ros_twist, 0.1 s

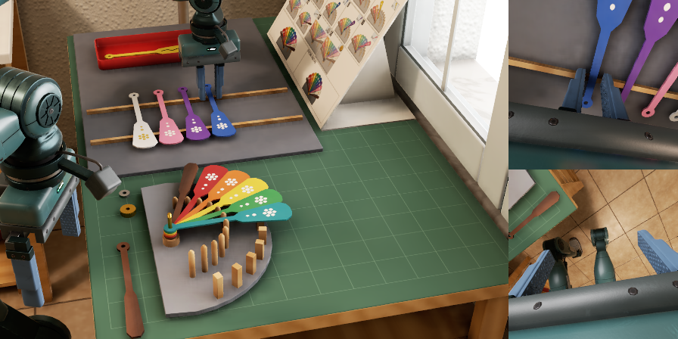R 385 -158 196, 0 0 -100, 0 -100 0, 110. L 425 537 28, -1 1 -100, -92 -39 1, 22. Base. Camera 715 -800 808, -12 81 -58, 99 15 0

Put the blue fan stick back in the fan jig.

right_twist: {linear: {x: 0.000, y: 0.000, z: 0.000}, angular: {x: 0.00, y: 0.00, z: 0.00}}
right_gripper: {position: 0.110}
left_twist: {linear: {x: 0.000, y: 0.000, z: 0.000}, angular: {x: 0.00, y: 0.00, z: 0.00}}
left_gripper: {position: 0.000}
cmd_vel: {linear: {x: 0.000, y: 0.000}, angular: {z: 0.00}}
